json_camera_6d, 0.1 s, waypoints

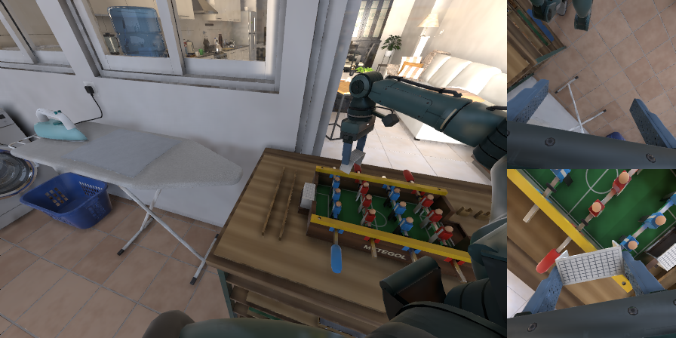R 319 -43 587, 11 85 51, -77 39 -50, 76. L -304 42 91, 0 79 61, -93 23 -30, 110. Base. Head -22 38. Camera 483, 0 -79 -61
{"right": {"position": [0.319, -0.043, 0.587], "rotation": [0.626, 0.337, -0.703, -0.772, 0.394, -0.498], "gripper": 0.076}, "left": {"position": [-0.304, 0.042, 0.091], "rotation": [0.375, 0.569, -0.731, -0.927, 0.230, -0.296], "gripper": 0.110}, "base": [0.000, 0.000, 0.000], "head": [-0.384, 0.661]}

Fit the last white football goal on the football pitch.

{"right": {"position": [0.327, -0.039, 0.582], "rotation": [0.555, 0.368, -0.746, -0.826, 0.348, -0.442], "gripper": 0.071}, "left": {"position": [-0.303, 0.042, 0.091], "rotation": [0.375, 0.569, -0.731, -0.927, 0.230, -0.297], "gripper": 0.110}, "base": [0.000, 0.000, 0.000], "head": [-0.382, 0.661]}
